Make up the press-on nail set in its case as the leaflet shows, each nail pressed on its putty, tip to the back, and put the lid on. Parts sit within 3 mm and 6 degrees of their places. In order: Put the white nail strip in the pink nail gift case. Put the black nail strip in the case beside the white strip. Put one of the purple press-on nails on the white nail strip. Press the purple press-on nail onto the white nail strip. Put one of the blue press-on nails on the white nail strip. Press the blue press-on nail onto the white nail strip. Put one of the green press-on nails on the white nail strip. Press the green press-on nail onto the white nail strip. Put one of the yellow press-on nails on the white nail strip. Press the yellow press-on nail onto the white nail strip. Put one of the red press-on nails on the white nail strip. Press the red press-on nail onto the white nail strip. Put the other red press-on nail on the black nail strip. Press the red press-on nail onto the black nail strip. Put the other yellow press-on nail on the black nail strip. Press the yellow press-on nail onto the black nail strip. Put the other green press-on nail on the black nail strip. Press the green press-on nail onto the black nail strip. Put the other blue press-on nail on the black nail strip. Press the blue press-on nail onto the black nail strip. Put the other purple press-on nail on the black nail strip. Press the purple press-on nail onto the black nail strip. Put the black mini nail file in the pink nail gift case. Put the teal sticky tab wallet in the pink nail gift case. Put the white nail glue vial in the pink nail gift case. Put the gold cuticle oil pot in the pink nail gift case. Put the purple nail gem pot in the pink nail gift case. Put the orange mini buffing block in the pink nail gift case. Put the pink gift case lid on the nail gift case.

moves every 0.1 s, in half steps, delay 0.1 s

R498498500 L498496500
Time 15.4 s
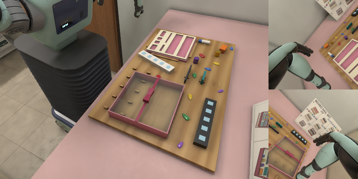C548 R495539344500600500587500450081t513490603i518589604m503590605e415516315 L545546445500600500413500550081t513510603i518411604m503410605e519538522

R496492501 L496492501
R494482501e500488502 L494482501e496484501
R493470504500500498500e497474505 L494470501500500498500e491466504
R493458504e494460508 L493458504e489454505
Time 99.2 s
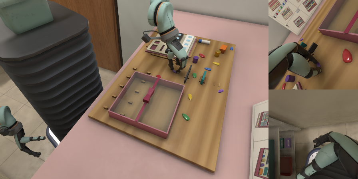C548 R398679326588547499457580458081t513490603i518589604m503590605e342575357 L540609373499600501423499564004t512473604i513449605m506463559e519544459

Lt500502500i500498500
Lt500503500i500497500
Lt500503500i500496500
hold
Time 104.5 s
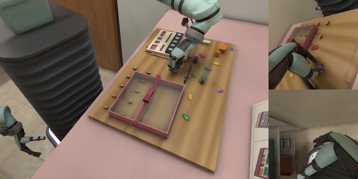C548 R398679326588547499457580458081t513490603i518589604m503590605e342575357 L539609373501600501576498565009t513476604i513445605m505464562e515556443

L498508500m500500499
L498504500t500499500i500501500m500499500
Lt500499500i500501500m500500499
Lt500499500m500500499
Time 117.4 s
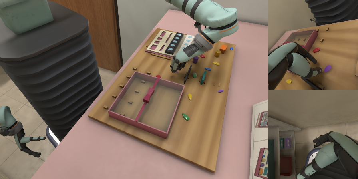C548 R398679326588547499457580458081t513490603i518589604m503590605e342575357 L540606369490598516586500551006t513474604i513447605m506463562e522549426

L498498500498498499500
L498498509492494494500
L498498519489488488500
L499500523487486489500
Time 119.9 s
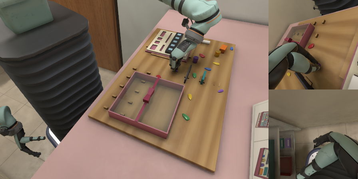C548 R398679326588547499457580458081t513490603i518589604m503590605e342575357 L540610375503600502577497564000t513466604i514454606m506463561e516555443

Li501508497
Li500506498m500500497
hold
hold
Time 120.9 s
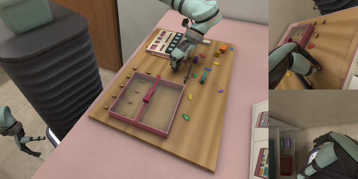C548 R398679326588547499457580458081t513490603i518589604m503590605e342575357 L540610375503600502577497564000t512467604i514456605m506463555e516555443

L503498503482500519500
L505500505479500525500
L506500507478500528500
L505500505476500528500
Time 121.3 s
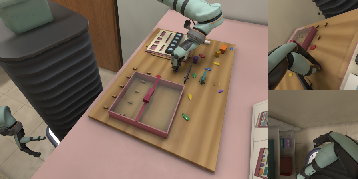C548 R398679326588547499457580458081t513490603i518589604m503590605e342575357 L541609375485598488576519562000t512466604i514456605m506463555e516556441

L505500505477500526500i501507498
L505500503479500525500t501495499i501506498
L503500503481500523500
L500498502489500513500
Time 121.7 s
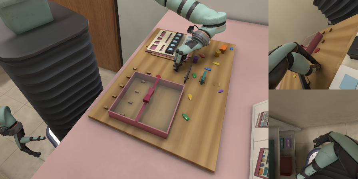C548 R398679326588547499457580458081t513490603i518589604m503590605e342575357 L541609376469591474571541558000t512465603i514457605m506463555e517556435

hold
hold
L498494500
L498490500t501499500i500502499m500500501
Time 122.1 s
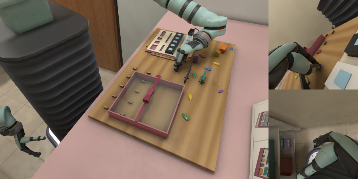C548 R398679326588547499457580458081t513490603i518589604m503590605e342575357 L541609376466589471569545557000t512465604i514457605m506463555e517556434

L500484498t500505500i499495500m500500505
L500482498502500500500t501509500i499490500
L499486494515502492500m499500505
L499492488525504486500i499493500m499500504
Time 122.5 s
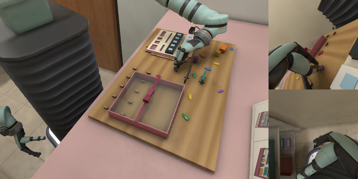C548 R398679326588547499457580458081t513490603i518589604m503590605e342575357 L542607376466590473570543557001t513471604i513451605m506463559e517555436

L503494485531504483500
L502494483533504482500
L500494484533504484500
L501494485531502485500
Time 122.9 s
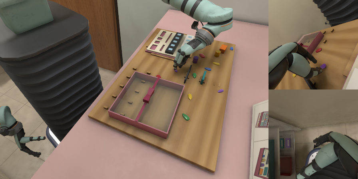C548 R398679326588547499457580458081t513490603i518589604m503590605e342575357 L542606373478597496576519563007t513475604i513447605m505463562e520552433

L501496487527500485500
L500496490520500489500
L499496496511500493500
L500496500
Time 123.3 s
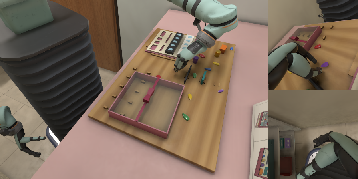C548 R398679326588547499457580458081t513490603i518589604m503590605e342575357 L543606371487598514577501564007t513475604i513447605m505463562e522550430

hold
hold
L493498506493512496500
L488498511488524491500
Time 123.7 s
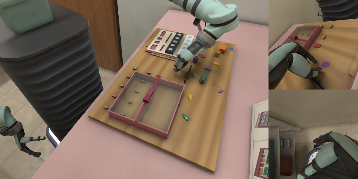C548 R398679326588547499457580458081t513490603i518589604m503590605e342575357 L543606371489599513579500561007t513475604i513447605m505463562e522550431

L487500515485526489500
L487502515486524491500
L489504513488522493500
L490506510488520494500
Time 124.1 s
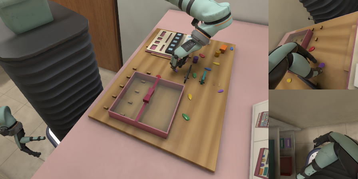C548 R398679326588547499457580458081t513490603i518589604m503590605e342575357 L541608374499600503590500544007t513475604i513447605m505463562e520552436

L494510508491512498500
L497512503496506499500
L496508501
hold
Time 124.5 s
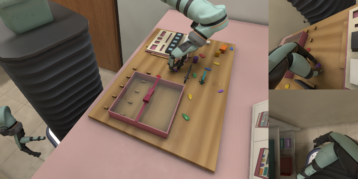C548 R398679326588547499457580458081t513490603i518589604m503590605e342575357 L540610375500600500592500540007t513475604i513447605m505463562e519553437

Lt499500501
Lt499499500i500501500
Lt500494499i501505499m500500497
Li501506499
hold
Lt500496499i500503499m500500497
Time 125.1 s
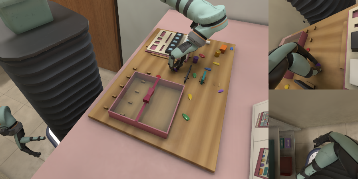C548 R398679326588547499457580458081t513490603i518589604m503590605e342575357 L540610375500600500592500540000t513471604i514452604m505463560e519553437

hold
Lt500497499m500500497
hold
Li500501500m500500498
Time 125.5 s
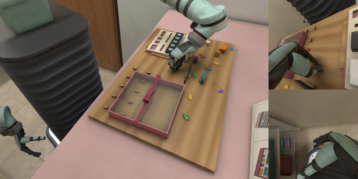C548 R398679326588547499457580458081t513490603i518589604m503590605e342575357 L540610375500600500592500540000t513469603i514453604m505463556e519553437

Lm500500498
hold
Lt500498500i500502500
hold
Lt500497500
Li500503499
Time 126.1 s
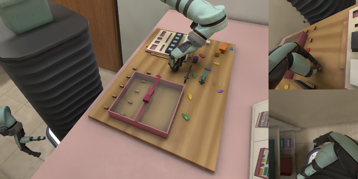C548 R398679326588547499457580458081t513490603i518589604m503590605e342575357 L540610375500600500592500540000t513469604i514454604m505463555e519553437

Lt500496499
hold
hold
hold
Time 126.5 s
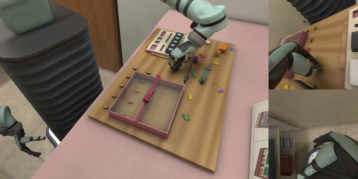C548 R398679326588547499457580458081t513490603i518589604m503590605e342575357 L540610375500600500592500540000t513468603i514454604m505463555e519553437

hold
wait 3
L498498500503500493500
L498498500505500487500m500500501
L498498500504500489500
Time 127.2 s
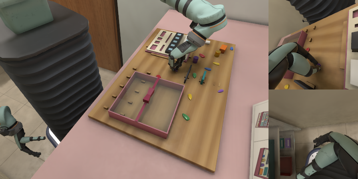C548 R398679326588547499457580458081t513490603i518589604m503590605e342575357 L540610375506600502592494540000t513468603i514454604m505463555e519553438

Lm500500502
L500498500
hold
hold
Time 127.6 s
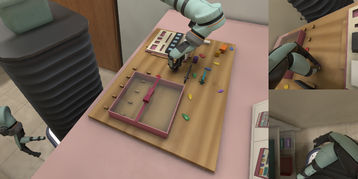C548 R398679326588547499457580458081t513490603i518589604m503590605e342575357 L540610375507600502591493540000t513467603i514454604m505463557e519553438

L500500500503500497500
L498500500504500493500
L498502500504500491500
L500502500502500491500
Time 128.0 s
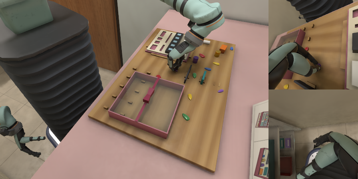C548 R398679326588547499457580458081t513490603i518589604m503590605e342575357 L540610375511599505591488540000t513467603i514455604m505463557e518553438

Lt501497499
hold
hold
hold
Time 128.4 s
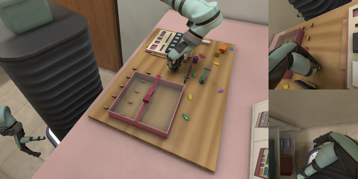C548 R398679326588547499457580458081t513490603i518589604m503590605e342575357 L540610375513599505591486539000t513467603i514455604m505463557e518554439

L500502502502500500500
hold
hold
Lt500499500i500501500
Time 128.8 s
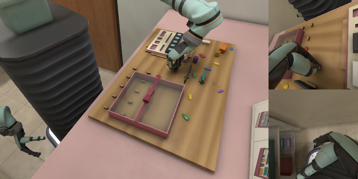C548 R398679326588547499457580458081t513490603i518589604m503590605e342575357 L540610375513599506591486539000t513467603i514455604m505463557e518553439

L500500502t499500500i500499500
L500498502t500501500
L500494502t500502500i500498500
L498488500t501503500i500497500
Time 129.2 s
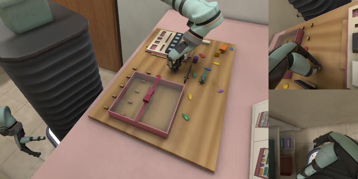C548 R398679326588547499457580458081t513490603i518589604m503590605e342575357 L540610375513599506591486539000t513468603i514453604m505463557e519553439

L500482498500500502500t500503500
L503486493504500509500t500505501i499495501m500500502
L506492488510498516500t500505501i499495501m500501503
L509496486513498520500t500504501m500500504
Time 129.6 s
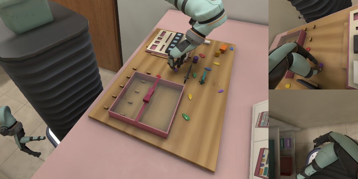C548 R398679326588547499457580458081t513490603i518589604m503590605e342575357 L541607374506599509591491539004t513473604i513449604m505463558e521551435

L509496486513498520500i500497501m500501503
L507496486510498516500t500502500m500500502
L504496491507500513500i500499500
L501496496504500507500m500499501
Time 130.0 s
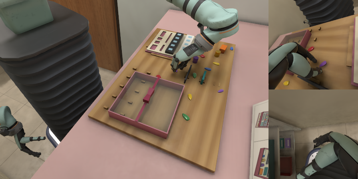C548 R398679326588547499457580458081t513490603i518589604m503590605e342575357 L542607371492598517592500540008t513476604i513446605m505464562e522548423

hold
hold
hold
hold
L500490502500488498500t500501500i500499500
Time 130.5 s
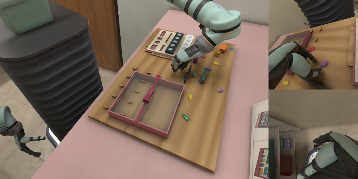C548 R398679326588547499457580458081t513490603i518589604m503590605e342575357 L542607371492598518592500540009t513476604i513446605m505463562e522548422

L501484504498476499500
L499486506495462497500
L500490508493452496500i499499500
L500492508493446496500
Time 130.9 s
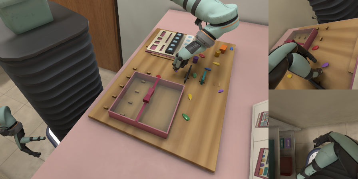C548 R398679326588547499457580458081t513490603i518589604m503590605e342575357 L543605372490599512578500563010t513477604i513445605m505463562e522549433

L500494508493442496500e477524569
L501494506494442493500
L501494506494442493500
L499494506494442493500
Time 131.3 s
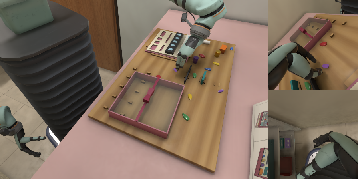C548 R398679326588547499457580458081t513490603i518589604m503590605e342575357 L543604373491600504543500590010t513477604i513444605m505463562e517553448

L500494508496442491500
L499494506498442490500
L499494504498444492500
L499494504499450494500e474512529
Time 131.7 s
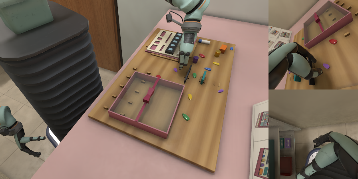C548 R398679326588547499457580458081t513490603i518589604m503590605e342575357 L544604374497600500501500600010t513477604i513444605m505463562e511555459

L499496504499460494500
L500496502499472496500
L500496500501482496500
L498498500501490498500
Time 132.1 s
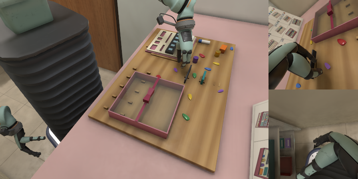C548 R398679326588547499457580458081t513490603i518589604m503590605e342575357 L544603375500600499477501597010t513477604i513444605m505463562e507557462

hold
hold
L493502496498496500500t500503500i500497500
L486508493498492500500
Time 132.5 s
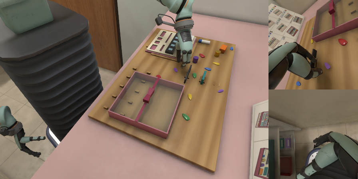C548 R398679326588547499457580458081t513490603i518589604m503590605e342575357 L544604375500600499474501597011t513477604i513444605m505463562e506558463

L486510491498492499500
L486512493498494499500
L491512496500496500500
L496510499500498500500
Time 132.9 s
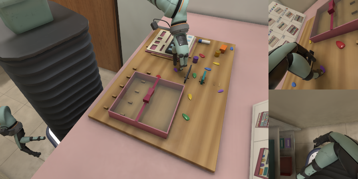C548 R398679326588547499457580458081t513490603i518589604m503590605e342575357 L541607373501600498470502595015t513480604i513442605m505463562e504561462

L498508499
L500506498
hold
L498498500
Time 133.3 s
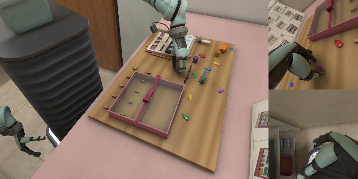C548 R398679326588547499457580458081t513490603i518589604m503590605e342575357 L541609373501600498470502595015t513480604i513442605m505463562e503562462

hold
hold
L500498498507500503500
L501500496511500504500
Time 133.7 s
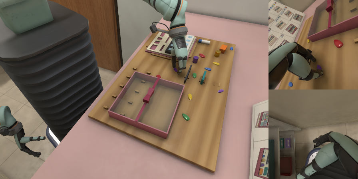C548 R398679326588547499457580458081t513490603i518589604m503590605e342575357 L541609373500600500470500595015t513480604i513442605m505463562e504561461

L501500498509500502500
L498500500
L498500500
hold
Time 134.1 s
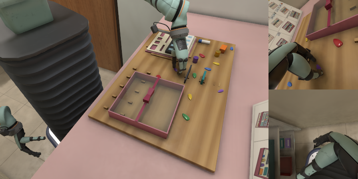C548 R398679326588547499457580458081t513490603i518589604m503590605e342575357 L541610373499600504470496595015t513480604i513442605m505463562e505561460

L499498502
hold
L500500500
hold
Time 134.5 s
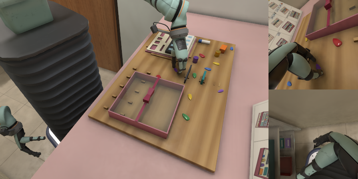C548 R398679326588547499457580458081t513490603i518589604m503590605e342575357 L541610373499600503470497595015t513480604i513442605m505463562e505561460

Li500500501
hold
Li500500501
hold
L500496502498498500500
